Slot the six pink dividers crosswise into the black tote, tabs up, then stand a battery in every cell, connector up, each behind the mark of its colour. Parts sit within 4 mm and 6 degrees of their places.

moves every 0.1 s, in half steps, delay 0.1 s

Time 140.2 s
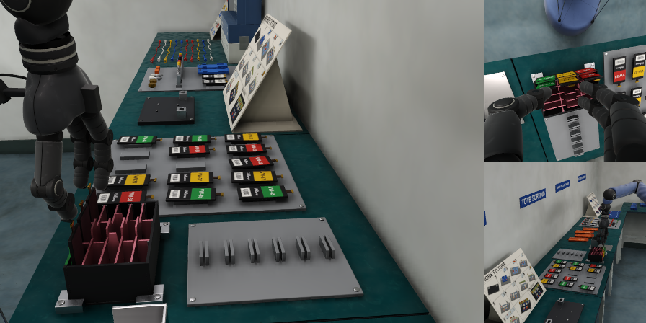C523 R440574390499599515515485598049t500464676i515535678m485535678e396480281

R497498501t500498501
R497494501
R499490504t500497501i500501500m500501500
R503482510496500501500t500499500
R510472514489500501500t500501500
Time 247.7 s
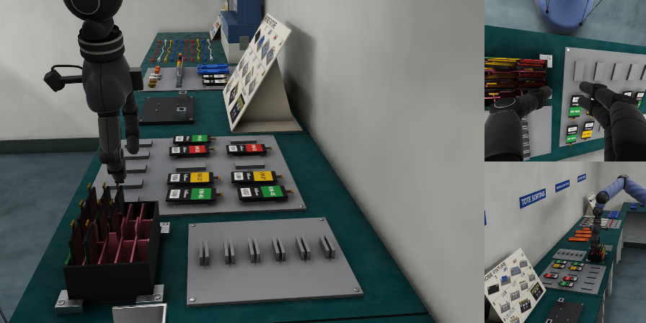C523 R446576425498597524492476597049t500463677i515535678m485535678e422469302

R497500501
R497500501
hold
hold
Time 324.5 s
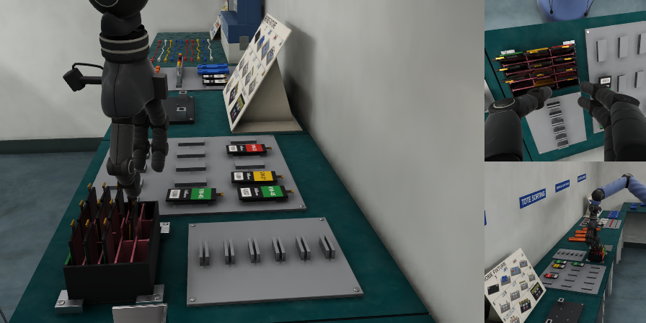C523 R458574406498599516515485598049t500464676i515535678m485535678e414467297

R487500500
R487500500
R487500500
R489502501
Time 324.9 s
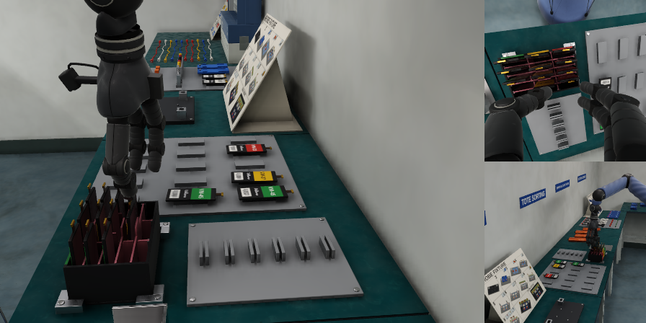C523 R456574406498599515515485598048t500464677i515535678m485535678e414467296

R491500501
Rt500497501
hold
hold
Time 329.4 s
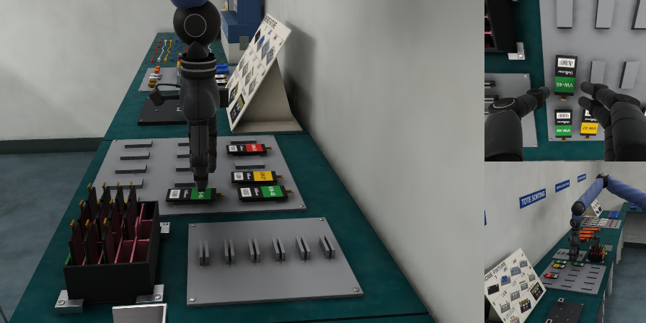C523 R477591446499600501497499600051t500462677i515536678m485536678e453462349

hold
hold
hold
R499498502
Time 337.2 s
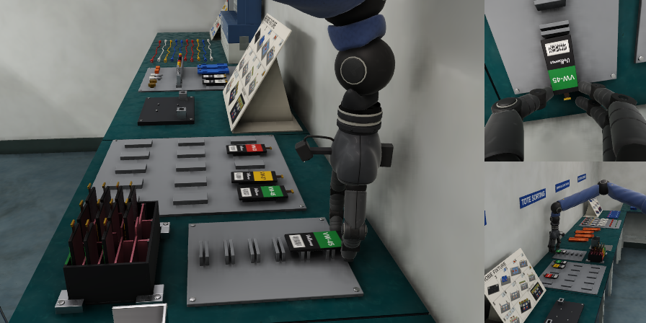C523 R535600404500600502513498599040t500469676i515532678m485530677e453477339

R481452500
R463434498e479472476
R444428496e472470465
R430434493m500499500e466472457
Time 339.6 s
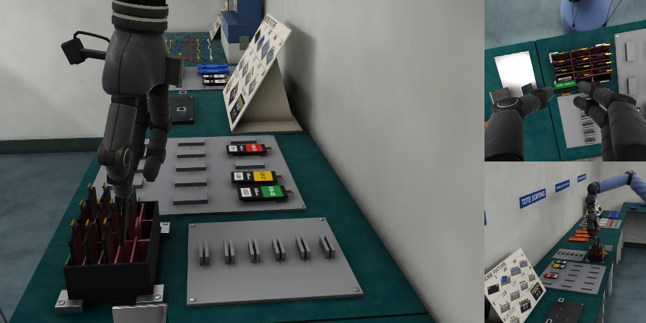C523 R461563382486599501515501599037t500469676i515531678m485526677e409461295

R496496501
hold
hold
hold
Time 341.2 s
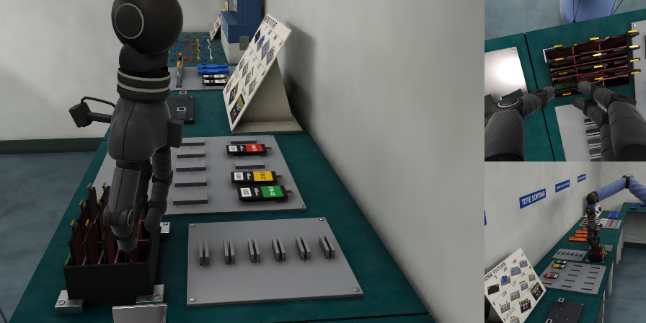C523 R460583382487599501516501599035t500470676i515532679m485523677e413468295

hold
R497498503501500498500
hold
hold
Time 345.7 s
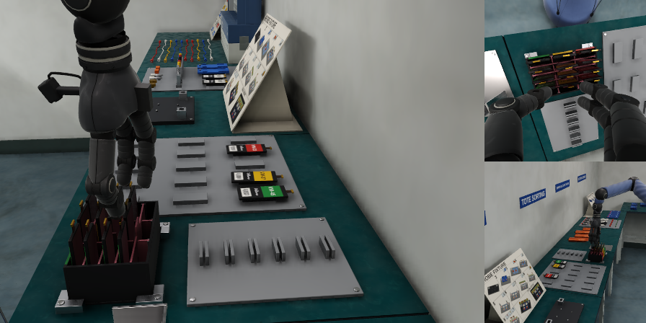C523 R455574392499599515515485598048t500464677i515535678m485534678e403474286

hold
R497500501
Rt500498500
hold
R496498501
R496494501
R497490501t500497501i500501500m500502500e492498497
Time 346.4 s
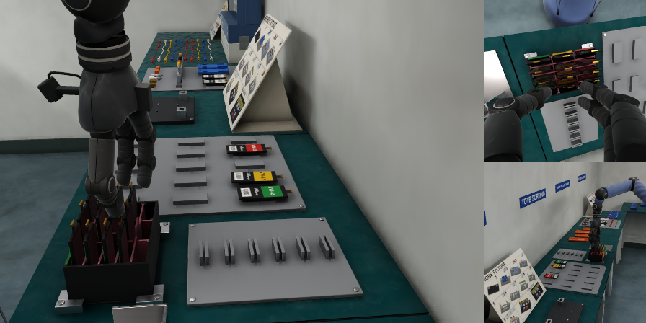C523 R455573392498599516515485598049t500463676i515535678m485534678e403475286

R504480508496500499500t500499500
R512472515490500499500
R521472524482500498500t500501499
R524478527477500499500t500501500
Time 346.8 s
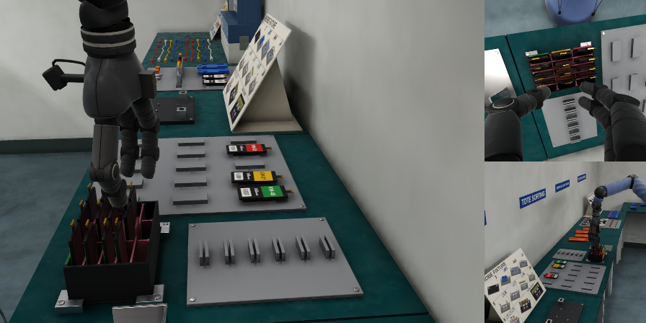C523 R458569394499600509515491599052t500462677i515536678m485536678e408465293

R516486520
R504492508494500498500
hold
hold
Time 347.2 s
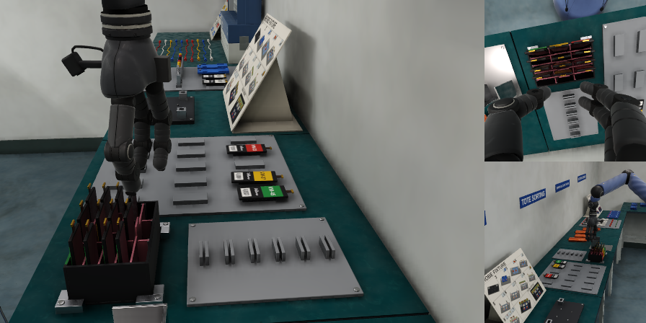C523 R460568396500600502515498599051t500462677i515536678m485536678e414459300

hold
hold
hold
R497498501
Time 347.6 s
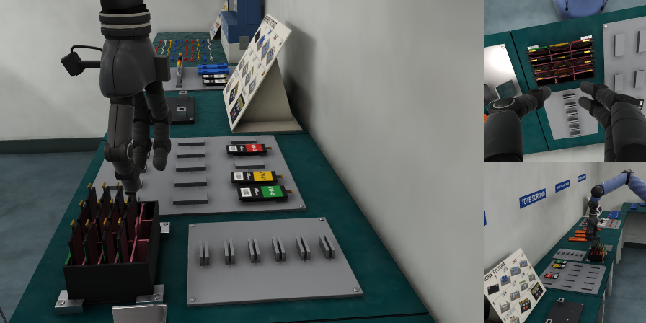C523 R460568396500600502515498599051t500462677i515536678m485536678e414459300

hold
hold
hold
R493500496508492501500t500501500
R489504490515484499500t500504499i500498500m500497500
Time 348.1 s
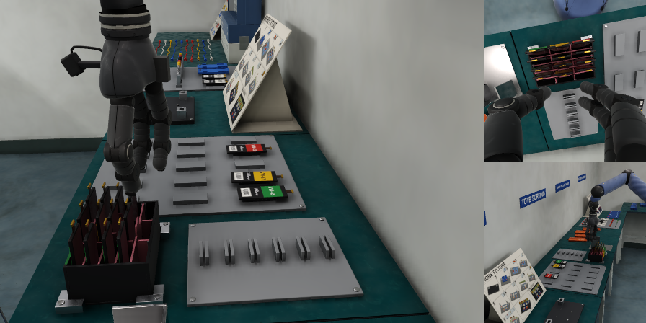C523 R460568396500600504513496599051t500463677i515536678m485536678e412461298

R485506482520480498500t500501500i500501500m500500501
R487508483522478499500i500499500m500499500
R487508487522478499500
R489510490520480498500
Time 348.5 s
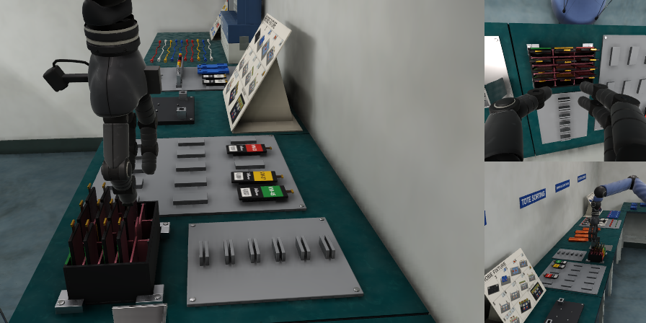C523 R457570393499598519497481598049t500464677i515535678m485535678e401475285

R492516493511488499500
R495520496e491540484
R494514500e497530490
R489504501500500500500e492520491
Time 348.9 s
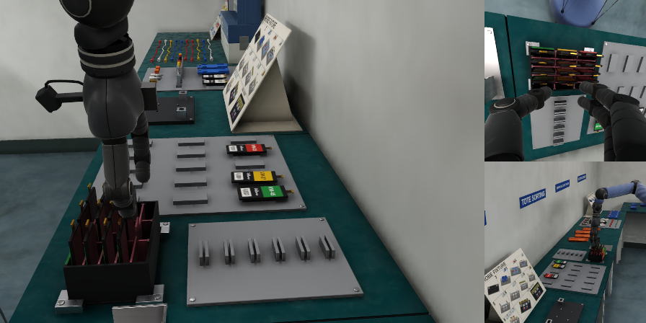C523 R456574392498597524492476597048t500464677i515535678m485535678e398483282

R487496502e489508490
R485496499
R489496501
R491498501
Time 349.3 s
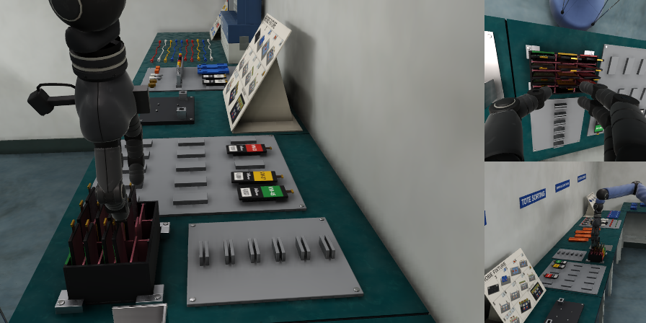C523 R454574391498597524492476597048t500464677i515535678m485535678e397483281

hold
hold
R499494502
R501492503
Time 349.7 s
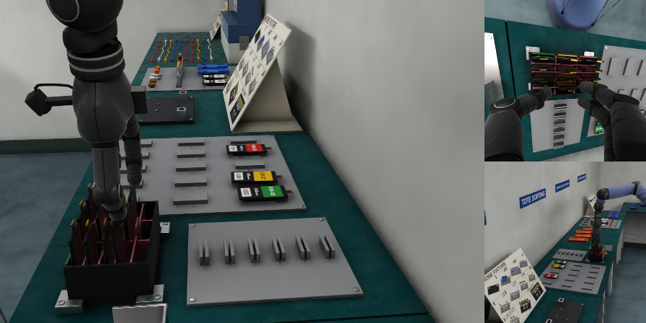C523 R454574392498597524492476597048t500464677i515535678m485535678e397484280

R501486503
R499480502t500499500i500501500m500501500
R504480506494508500500
R511482512487514500500
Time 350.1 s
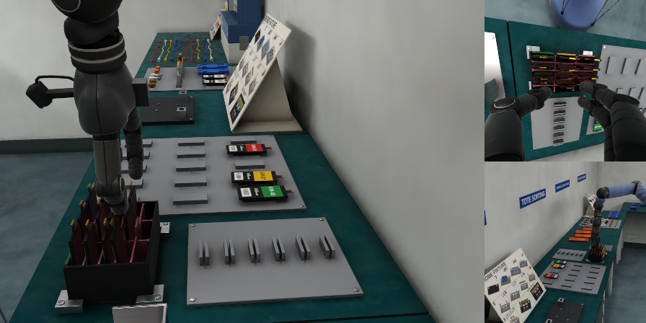C523 R454571392498597524492476597049t500463677i515535678m485535678e397483281

R514484520481518500500
R516486520478522501500
R518488521477524500500
R517488518478522501500e553438562
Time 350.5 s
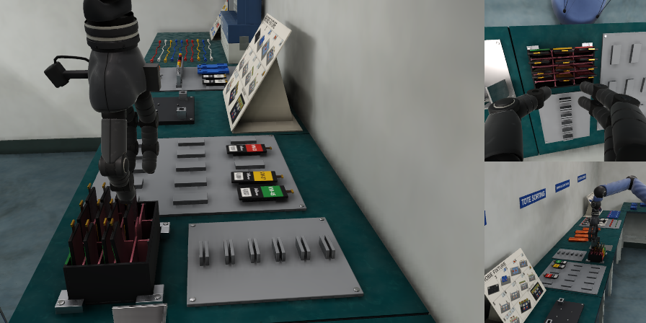C523 R459569395500600508509492599050t500463677i515536678m485536678e410468293

R511490512487512500500e531460540
hold
hold
R496498501500500500500
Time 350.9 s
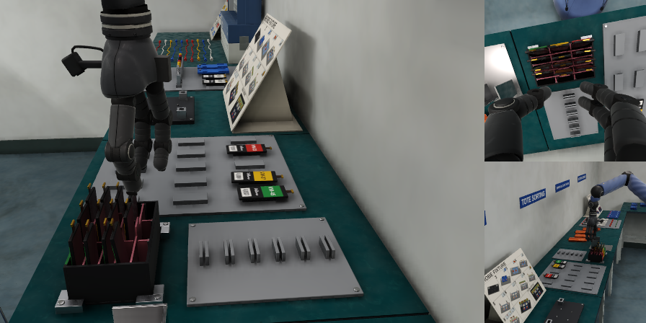C523 R460568396500600502515498599050t500463677i515536678m485536678e414462299

hold
hold
R497496501
hold
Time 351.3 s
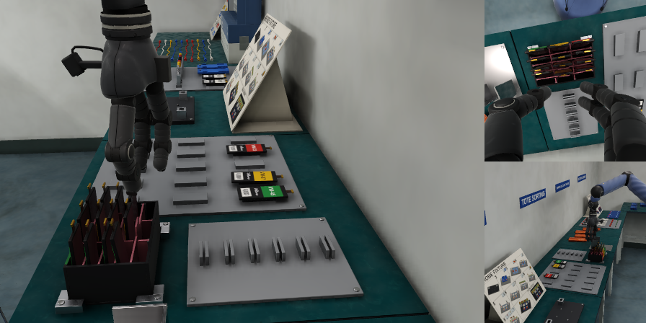C523 R460568396500600502515498599050t500463677i515536678m485536678e415462299

hold
hold
hold
R476504483513500500500t500501500i500499500m500499500e452532450
R456514468525500502500e410560412
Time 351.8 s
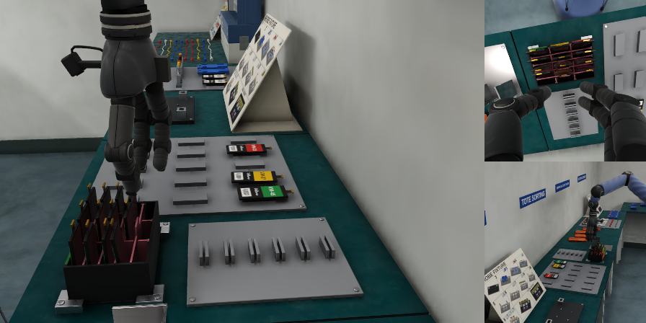C523 R460568396500600503515497599050t500463677i515536678m485536678e411464295

R458522473523500501500e425578422
R479526488512500502500e471570461
R496520501
R499510504
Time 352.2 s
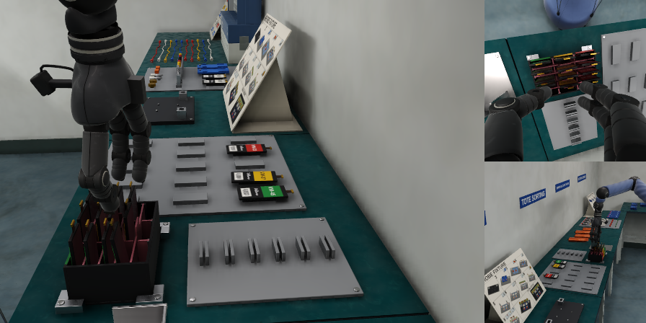C523 R453572391499599516515485598048t500464677i515535678m485535678e402475286

R497502503
R497500501
Rt500499500
hold
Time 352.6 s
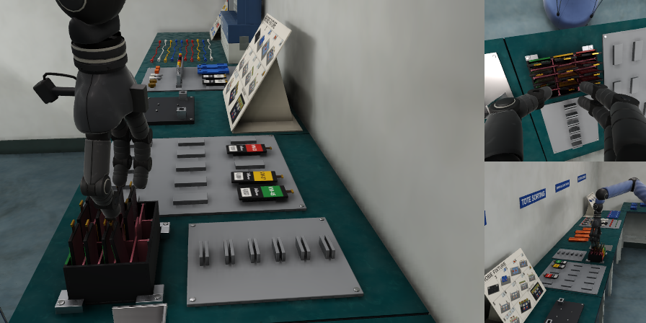C523 R454574392498599516515485598048t500464676i515535678m485535678e402476285

hold
R502500501
R506500502
R508500503t500498501
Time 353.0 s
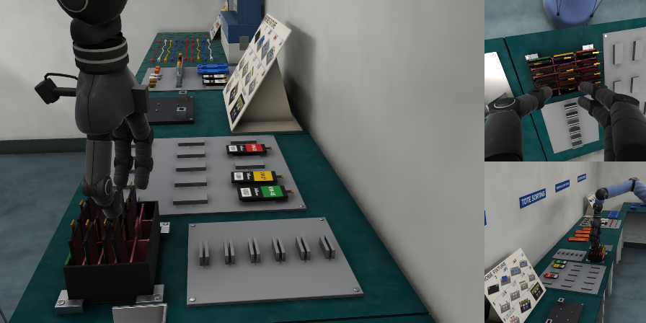C523 R454574392498599515515485598047t500465676i515535678m485535678e402476286

R509500503t500497501
R508500503
R506500502
Rt500497501
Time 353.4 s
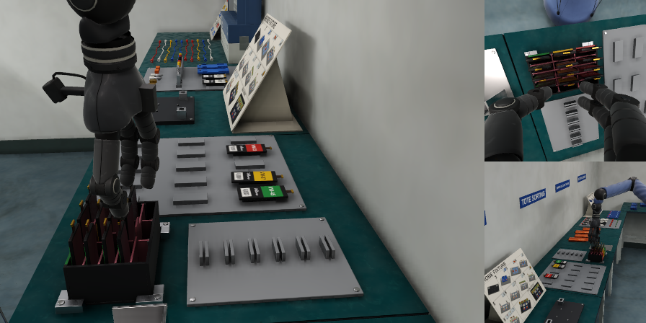C523 R457574392498599515515485598048t500464676i515535678m485535678e404474287

hold
R497500501
Rt500496501
R497498501
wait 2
R497498501
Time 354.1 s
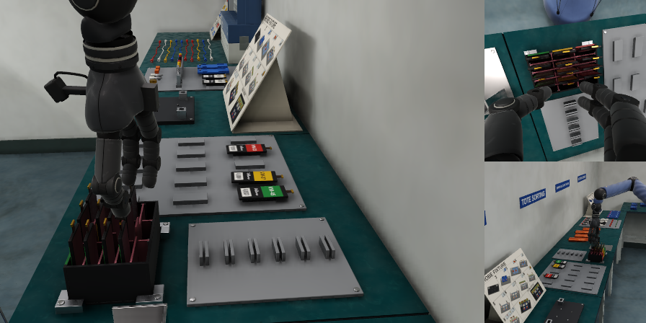C523 R457574392498599515515485598049t500463677i515535678m485535678e404475287

R497494501
R497490501t500496501i500501500m500501500
R502480507496500499500
R506472513490500499500t500501499
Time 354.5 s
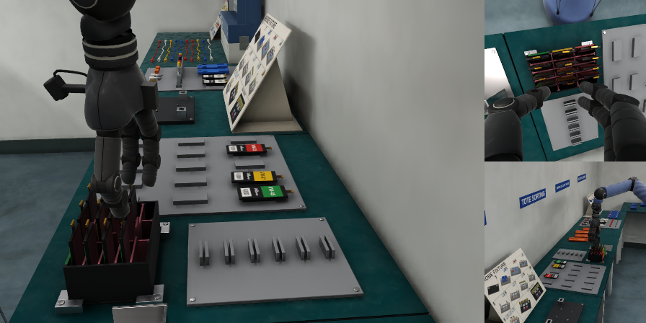C523 R457573392498599515515485598052t500460677i515535678m485535678e404475287

R513472523482500498500
R516478527478500497500t500502499e553428567
R510486520484500497500t500501500
hold
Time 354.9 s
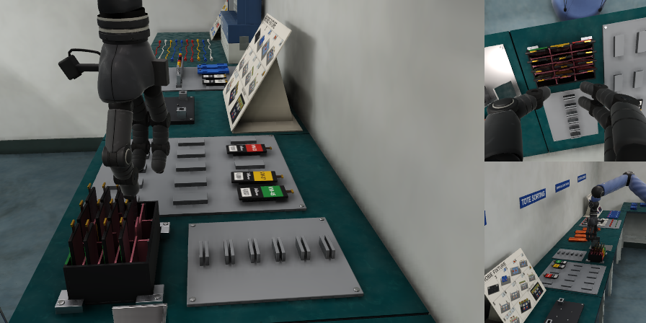C523 R460568396500600502515498599051t500462676i515536678m485536678e414460299

R496496499500500500500
hold
hold
hold
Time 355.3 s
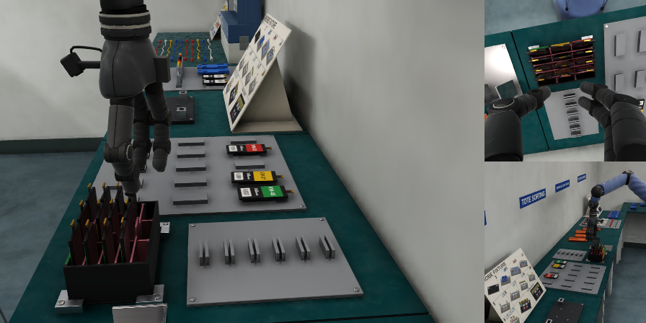C523 R460568396500600502515498599051t500462677i515536678m485536678e414460299

hold
hold
hold
hold
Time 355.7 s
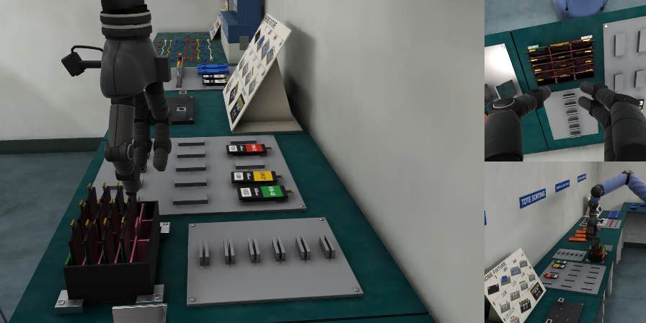C523 R460568396500600502515498599051t500462677i515536678m485536678e414460299

hold
hold
R511500537500498500500
R524502574500496500500
R535504596498494499500e568464585
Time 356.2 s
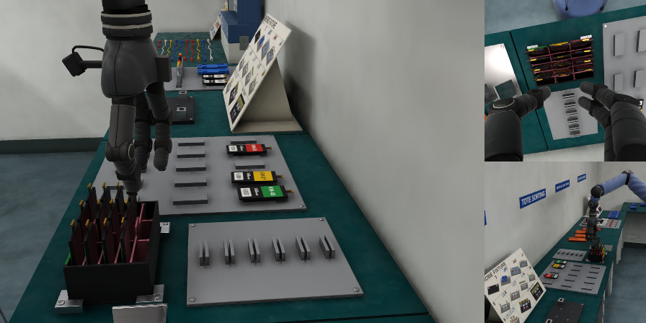C523 R461568399500600502514498599051t500462677i515536678m485536678e416459302

R537504601500494500500e565464590
R535502601502494501500
R533502600503494499500
R534508598501494498500
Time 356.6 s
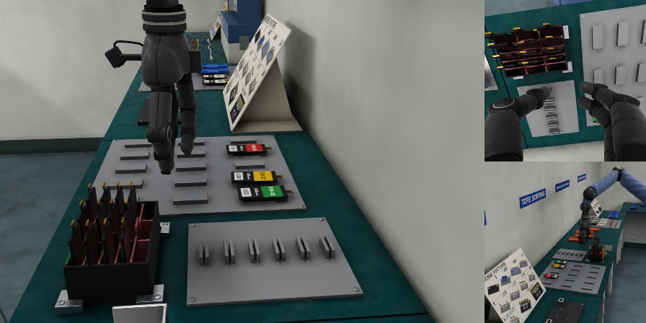C523 R469569419499600501510499599051t500462677i515536678m485536678e431451322

R535512601501494498500e556494591
R535516601503494499500e551498591
R536520599503494499500e547504590
R535524596501494498500e547512590
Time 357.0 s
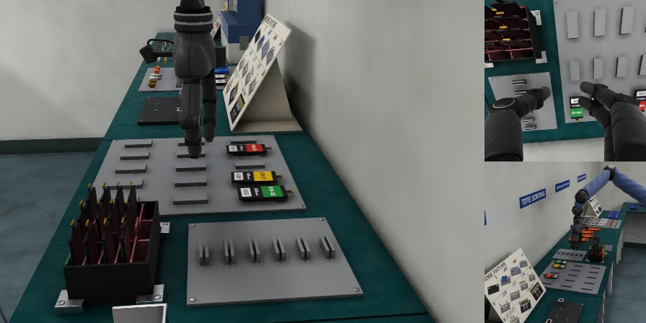C523 R478572440499600501506499600051t500462677i515536678m485536678e443448343

R534524598501494496500e545516591
R534524598503494497500e540516594
R535526596503494499500
R537524597503492499500
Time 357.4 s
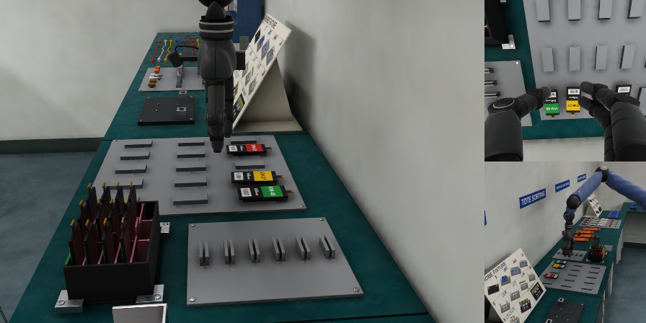C523 R486578460499600501501499600051t500462677i515536678m485536678e453450364

R537524597501494498500
R535524596501494498500e526524598
R534524598501494496500e521524598
R534524598501494496500e518528597
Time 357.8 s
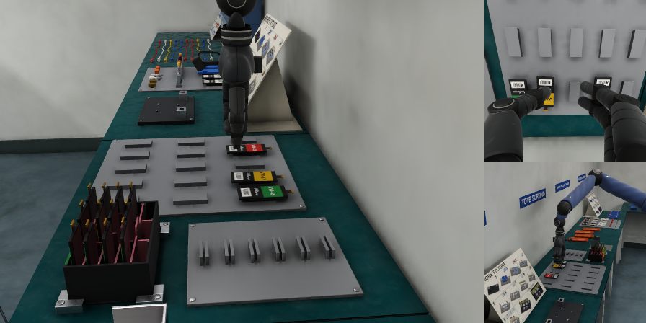C523 R494584481498600501496499600051t500462677i515536678m485536678e460454385

R535522596501494498500e515530598
R530520584501494498500e510528588
R525516570e508528570
R514510541e504518539
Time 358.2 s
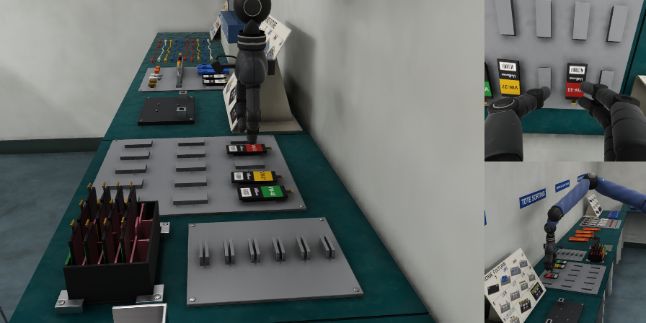C523 R501589500499600501492499600051t500462677i515536678m485536678e463459406

Re502508511
hold
hold
hold
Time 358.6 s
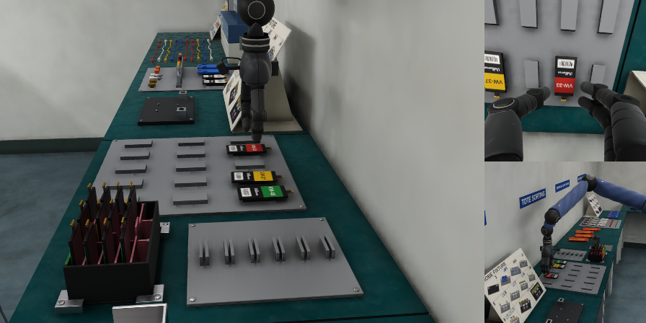C523 R503591505499600501492499600051t500462677i515536678m485536678e463461411

R499498502500498500500
hold
R497496501
hold
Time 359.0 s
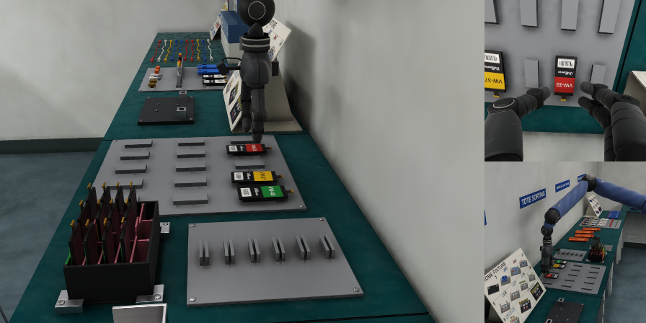C523 R504591505499600501491498600051t500462677i515536678m485536678e463461411

hold
R497516501501502498500
R498534499
R498544499
